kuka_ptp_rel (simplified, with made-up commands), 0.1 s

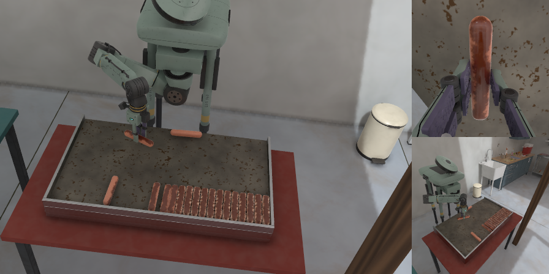R joints 94 111 -62 128 124 -97 -25, 520 -119 81, -1 0 -100, 91 -40 -1, 24. Torso joints 569. Base. Camera 1789 153 1284, -74 0 -68, -8 99 9

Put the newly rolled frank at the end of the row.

PTP_REL {A1 -2.50, A2 0.72, A3 -1.39, A4 -2.33, A5 -0.50, A6 0.12, A7 3.98}
GRIP(22.0)
